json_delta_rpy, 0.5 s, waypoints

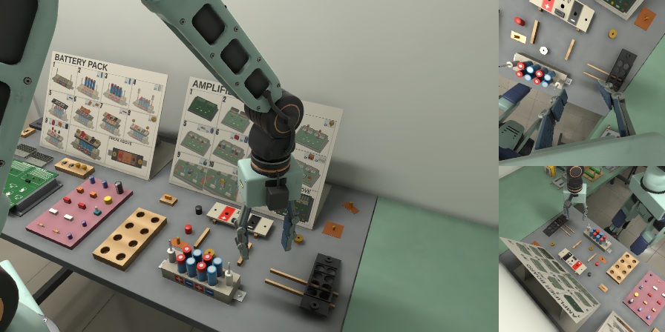R 455 -43 137, -2 -2 -100, 87 -50 -1, 72. Base. Camera 81 -350 675, 58 55 -59, 70 -72 2

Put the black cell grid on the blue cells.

{"arm": {"position": {"x": 73.5, "y": -55.4, "z": -12.5}, "rotation": {"roll": -2.4, "pitch": 1.2, "yaw": -23.8}}}
